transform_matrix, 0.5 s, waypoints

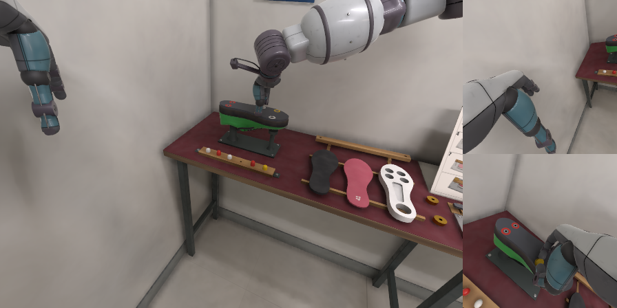R 672 -280 158, 0 2 -100, 72 -69 -1, 3, tips 24 40 134, 27 72 136, 9 56 79. L 537 269 337, 0 0 -100, -100 0 0, 119, tips 21 13 152, 30 -130 154, 6 -130 154. Base. Camera 86 195 497, 69 -43 -58, -50 -86 4
right matrix: 0.690 0.724 -0.002 0.672 0.724 -0.690 0.015 -0.280 0.010 -0.012 -1.000 0.158; gripper: 0.003; thumb: 0.024 0.040 0.134; index: 0.027 0.072 0.136; middle: 0.009 0.056 0.079
left matrix: 0.001 -1.000 0.001 0.537 -1.000 -0.001 0.002 0.269 -0.002 -0.001 -1.000 0.337; gripper: 0.119; thumb: 0.021 0.013 0.152; index: 0.030 -0.130 0.154; middle: 0.006 -0.130 0.154
base: 0.000 0.000 0.000

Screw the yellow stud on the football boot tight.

right matrix: 0.966 -0.258 -0.006 0.669 -0.258 -0.966 0.001 -0.276 -0.006 0.000 -1.000 0.157; gripper: 0.000; thumb: 0.026 0.048 0.131; index: 0.028 0.067 0.133
left matrix: 0.000 -1.000 0.000 0.537 -1.000 0.000 0.000 0.270 0.000 0.000 -1.000 0.336
